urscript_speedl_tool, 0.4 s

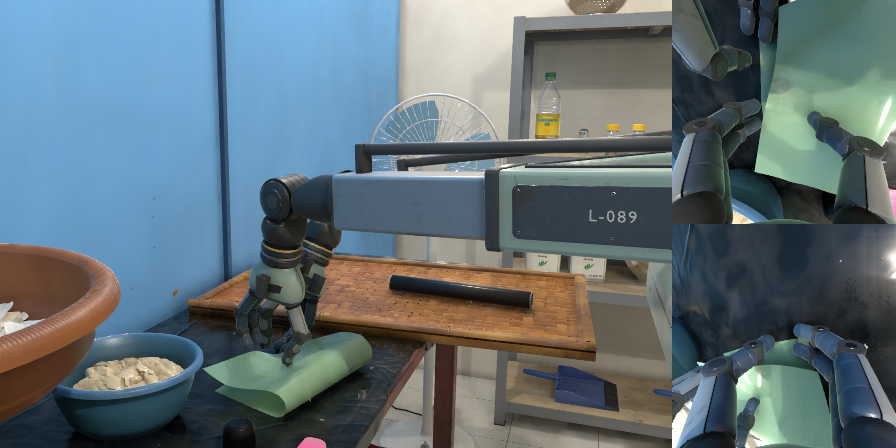R -101 392 1022, -40 89 -22, 67 45 59, 20, tips 0 -19 146, 12 19 147, -12 17 146. L -101 365 930, -14 97 19, 82 22 -53, 51, tips 0 35 145, 12 -34 147, -12 -34 147. Camera 415, 0 18 98, 100 0 0

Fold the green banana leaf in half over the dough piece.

speedl(in_tool([0.000, 0.000, 0.000, 0.00, 0.00, 0.00]), a=5) # right
rq_move(185) # right
set_thumb([0.000, 0.000, 0.000]) # right
set_index([0.000, -0.005, -0.002]) # right
set_middle([0.000, 0.000, 0.000]) # right
speedl(in_tool([0.001, -0.005, 0.001, 0.04, 0.00, 0.02]), a=5) # left
rq_move(141) # left
set_thumb([0.000, 0.000, 0.000]) # left
set_index([0.000, 0.000, 0.000]) # left
set_middle([0.000, 0.000, 0.000]) # left
